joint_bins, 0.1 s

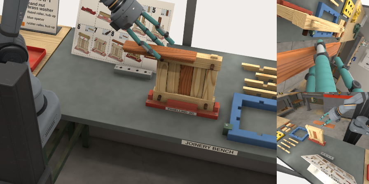R joints -36 92 9 110 -65 34 -83, 360 -379 1107, 2 -75 -66, 87 -31 38, 60. Torso joints 732. Base. Camera -828 -593 1914, 74 18 -64, 26 -97 3

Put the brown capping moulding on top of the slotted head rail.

137 117 136 114 133 134 120 114 128 128 128 128
